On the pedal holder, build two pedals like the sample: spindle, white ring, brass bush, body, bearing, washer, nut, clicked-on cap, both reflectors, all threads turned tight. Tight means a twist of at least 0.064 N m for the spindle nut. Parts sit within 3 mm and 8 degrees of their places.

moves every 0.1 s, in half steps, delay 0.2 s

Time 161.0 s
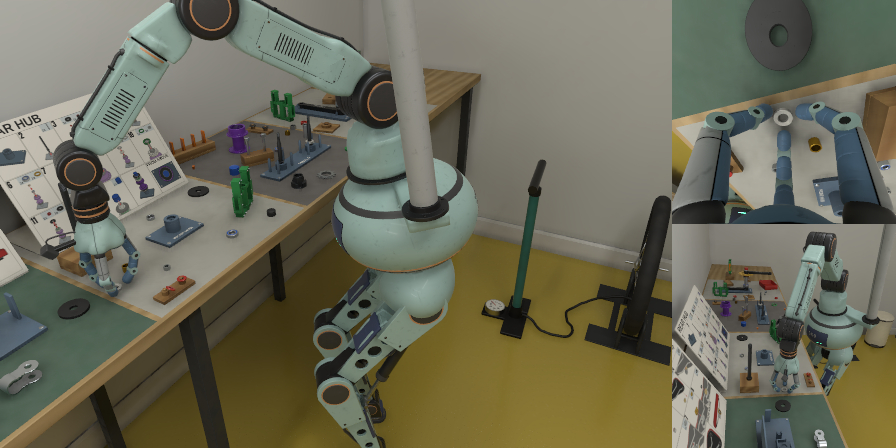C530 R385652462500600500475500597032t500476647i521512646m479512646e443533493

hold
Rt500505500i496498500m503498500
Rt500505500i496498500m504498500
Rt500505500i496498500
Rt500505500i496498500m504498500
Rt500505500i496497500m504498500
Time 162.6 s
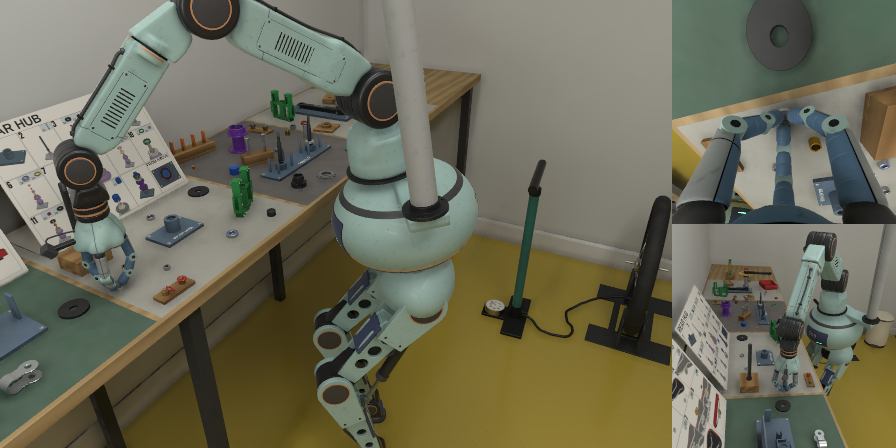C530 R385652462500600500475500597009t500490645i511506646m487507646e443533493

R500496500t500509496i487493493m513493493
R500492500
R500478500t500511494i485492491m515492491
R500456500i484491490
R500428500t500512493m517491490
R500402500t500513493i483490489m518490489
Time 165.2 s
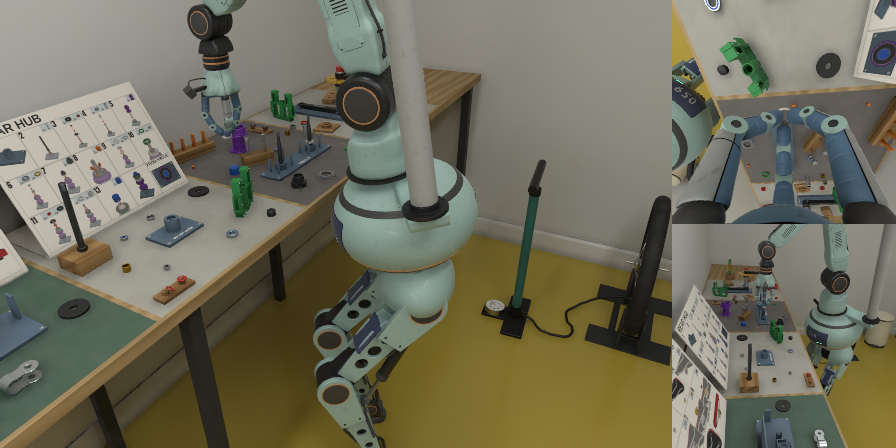C530 R433611565500600499457501590009t500490646i511506646m487507646e490494530

R569510603503494499500
R569510603503494499500
R564510591501494498500
R550508572501496498500
R534506546
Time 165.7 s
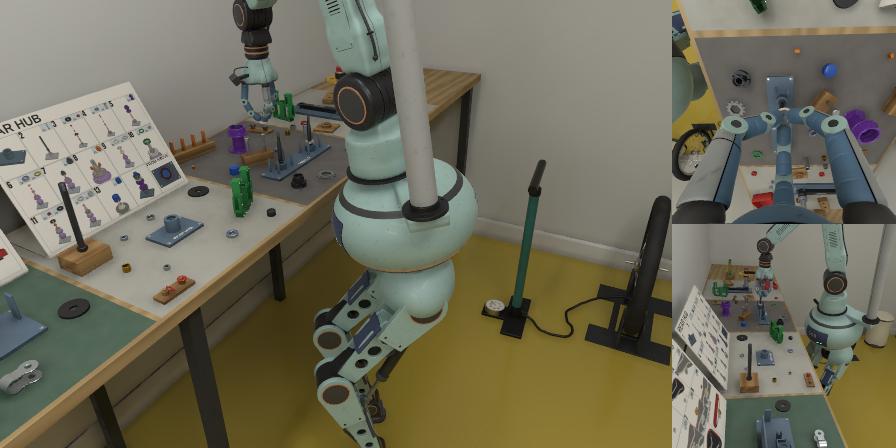C530 R451613591499600499452500587009t500490646i511506646m487507646e489494537

R513502519
hold
hold
R496518498
R494536495
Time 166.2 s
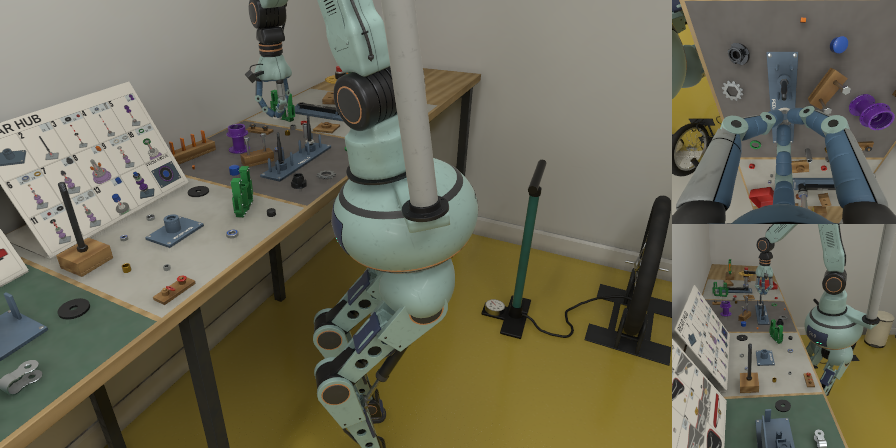C530 R456614597500600500451500587009t500490646i511506646m487507646e489495540

R494542493
R497538497502500501500
R498532499
R501528498
R500528500
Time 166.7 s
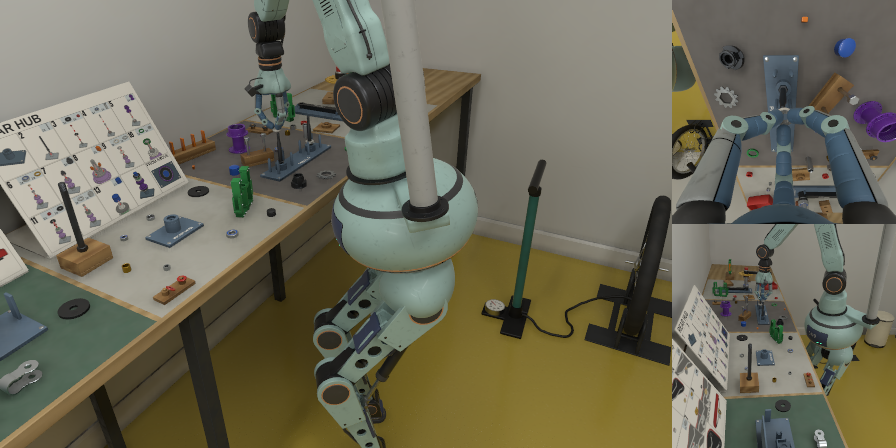C530 R455623596500600500451500587009t500490646i511506646m487507646e484497545

R500530500
R500536500
R500542500
R500550500
R500554500
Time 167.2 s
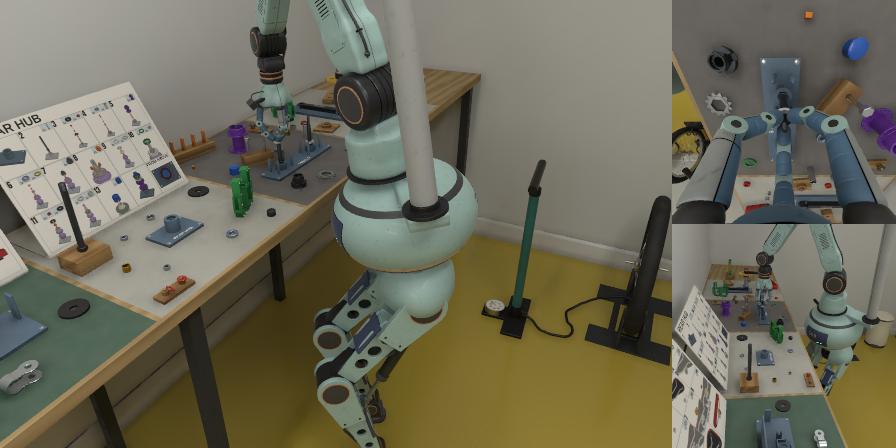C530 R454633596500600501451499587009t500490646i511506646m487507646e480501551

R500550500
R500540500
R500524500
hold
hold
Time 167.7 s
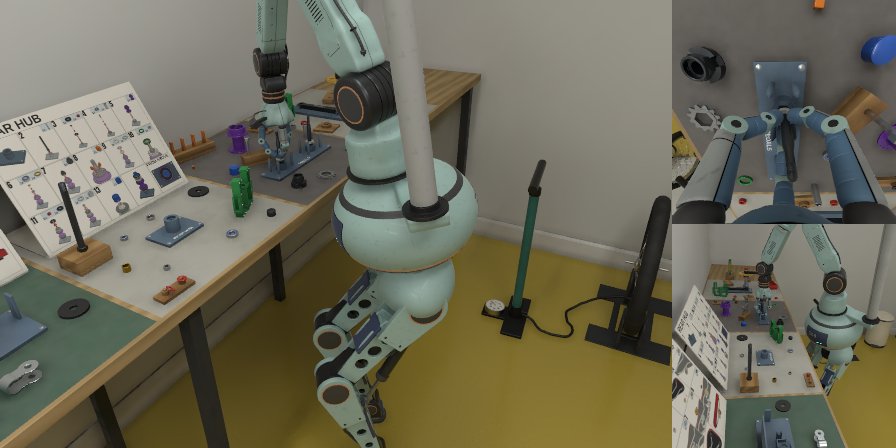C530 R455644596500600500451500587009t500490646i511506646m487507646e474506558

hold
Rt500510493i485491490m516491490
Rt500501498i494497496m507497496
Rt500492501i504502500m498502500
Rt500490502i506504501m496503501
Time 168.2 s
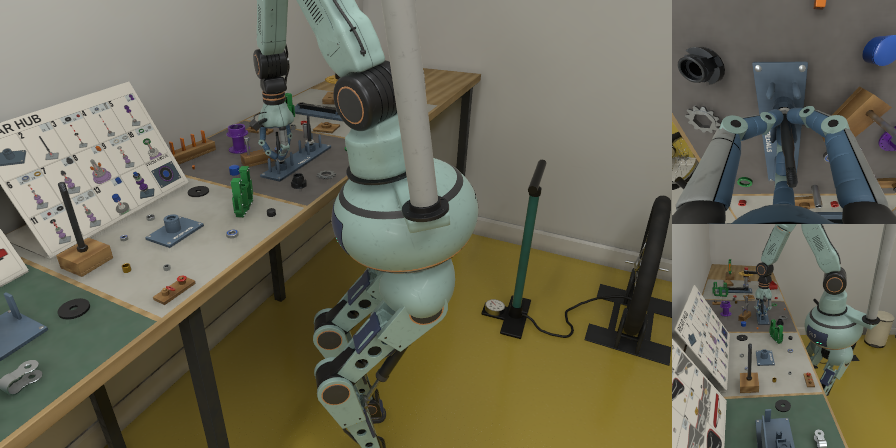C530 R455644596500600501451499587009t500490645i511506646m487507646e474506558

Rt500490502i507505502m495504502
Rt500495501i504503501m496502501
Rt500499500
R500498500
R500480500
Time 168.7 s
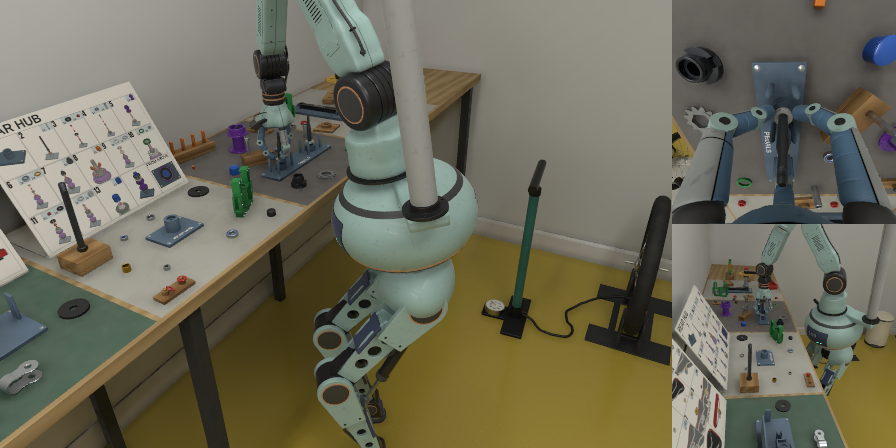C530 R455644596500600501451499587025t500479647i517510647m483510647e474506558

R500452500
R499422502
R499398502t500499500i501500500m499501500
R500398524498502499500
R498414556498506499500
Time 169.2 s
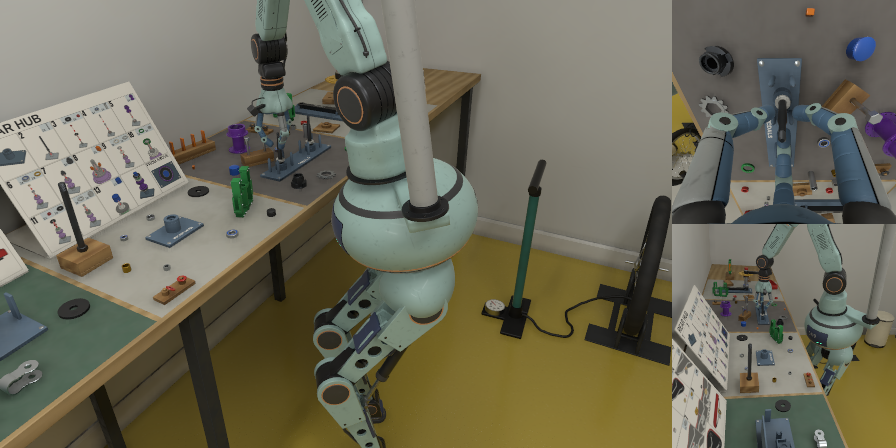C530 R454628596499600501451499587025t500480647i517510647m482510647e482499548

R496448589498508499500
R497484611501510498500
R496508622501512498500
R496516622500514500500
R497520620500514500500
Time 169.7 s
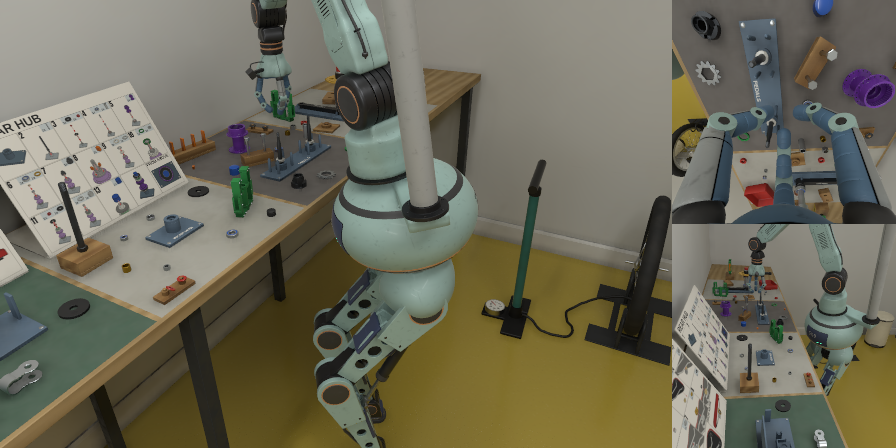C530 R454616620500600500458500591026t500479647i518510647m481511647e482502557

R496522617502512501500
R495524619502512501500
R495526619502512501500
R497538611502512501500
R498552600502510501500
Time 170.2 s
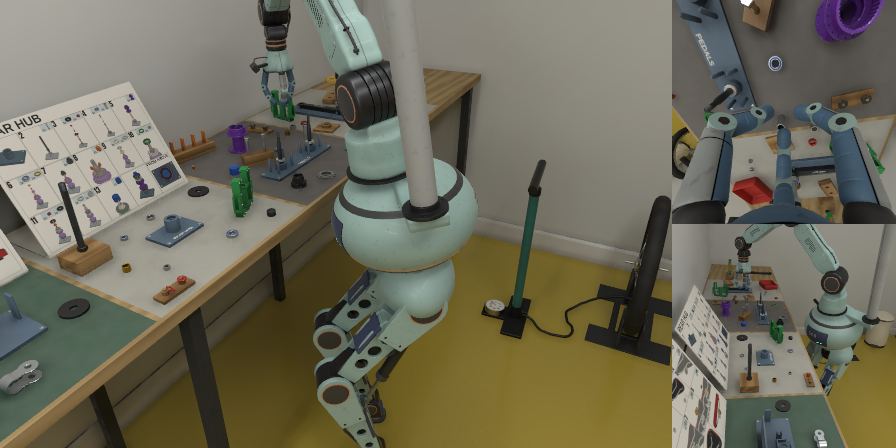C530 R453622652500600499469501595026t500479647i518510647m481511647e478518581

R497556573502508501500
R498556543
R500538515
R498516504
hold
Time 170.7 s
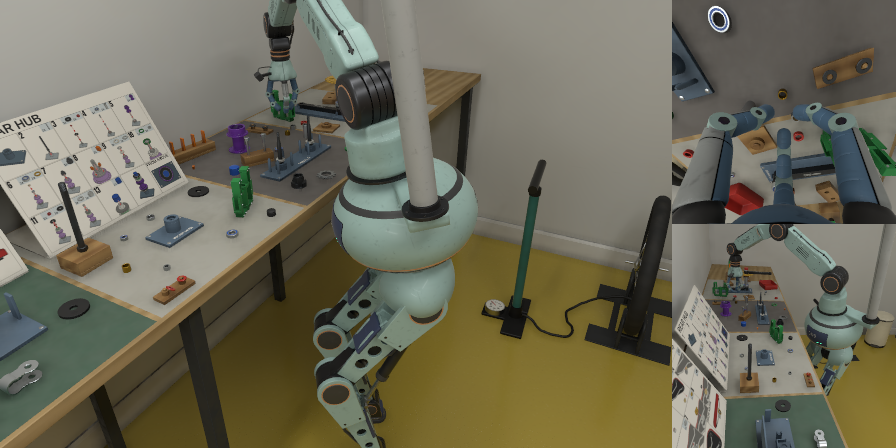C530 R453635669500600499475501597026t500479647i518510647m481511647e477534595

hold
R500526496
R501550494
R501564494
R500564496
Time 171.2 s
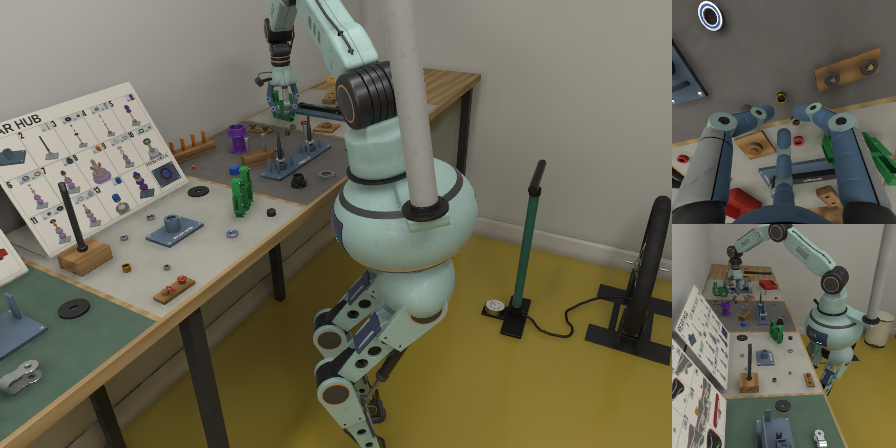C530 R453640668500600500474500597026t500479647i518510647m481511647e476536596

R501554498
R500538500
R500520500
hold
hold
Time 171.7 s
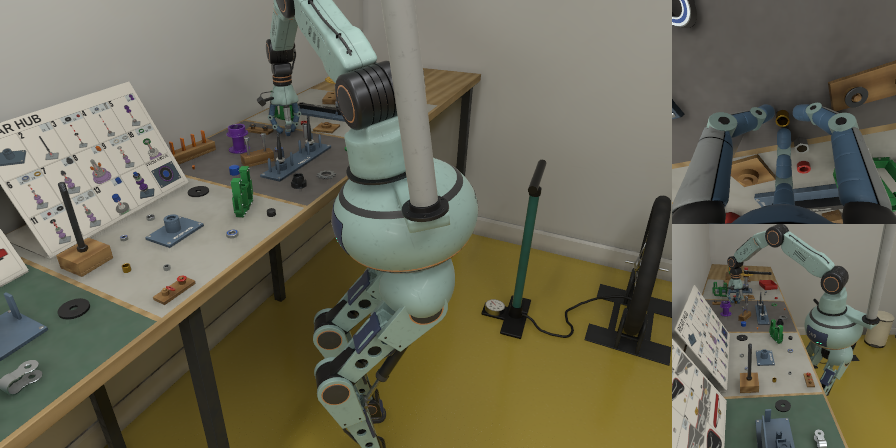C530 R453652668500600500474500597026t500479647i518510647m481511647e475542599

Rt500506500i496498500m504497500
hold
Rt500506500i496498500m505497500
Rt500506500i495498500m505498500
Rt500506500i496498500m505498500
Rt500501500i498499500m503499500
